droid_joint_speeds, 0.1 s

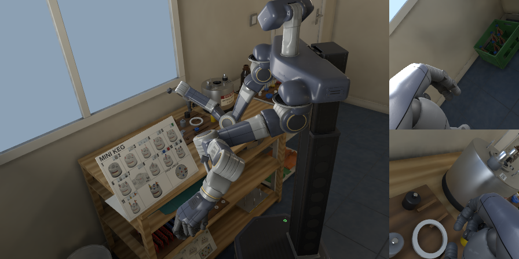R joints 7 34 25 81 -57 -99 70, 418 -509 118, -2 -11 -99, -43 -90 10, 9, tips 17 30 107, 18 64 108, 6 43 75, -10 40 66, -22 39 60. L joints 3 73 69 97 -39 -99 -65, 445 502 258, 0 0 -100, -95 -33 0, 45, tips 15 -17 124, 24 -76 126, 7 -77 125, -10 -40 66, -21 -39 60. Torso joints 602. Base. Camera 406 1125 979, 1 -85 -52, -100 4 -8

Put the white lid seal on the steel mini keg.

[-0.02, -0.27, 0.06, -0.35, 0.13, 0.38, 0.45, 0.91, 0.000, 0.000, 0.000, 0.000, 0.000, 0.000, 0.000, 0.000, 0.000, 0.000, 0.000, 0.000, 0.000, 0.000, 0.000, 0.00, 0.00, 0.00, 0.00, 0.00, 0.00, 0.00, 0.54, 0.000, 0.000, 0.000, 0.000, 0.000, 0.000, 0.000, 0.000, 0.000, 0.000, 0.000, 0.000, 0.000, 0.000, 0.000, 0.000, 0.000, 0.000, 0.00]
